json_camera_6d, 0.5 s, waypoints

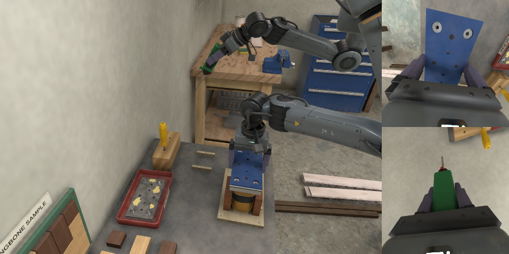R 82 -270 1054, -72 44 53, -27 52 -81, 46. L 179 120 846, 0 84 55, -98 -12 18, 92. Base. Camera 1564, 0 -84 -55
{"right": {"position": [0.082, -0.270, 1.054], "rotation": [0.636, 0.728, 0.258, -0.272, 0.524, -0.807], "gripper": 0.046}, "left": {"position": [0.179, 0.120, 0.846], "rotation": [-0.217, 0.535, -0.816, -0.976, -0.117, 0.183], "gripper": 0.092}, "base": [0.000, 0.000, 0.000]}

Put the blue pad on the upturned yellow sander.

{"right": {"position": [0.082, -0.270, 1.053], "rotation": [0.635, 0.728, 0.259, -0.272, 0.524, -0.807], "gripper": 0.036}, "left": {"position": [0.179, 0.124, 0.849], "rotation": [-0.217, 0.535, -0.816, -0.976, -0.117, 0.183], "gripper": 0.083}, "base": [0.000, 0.000, 0.000]}
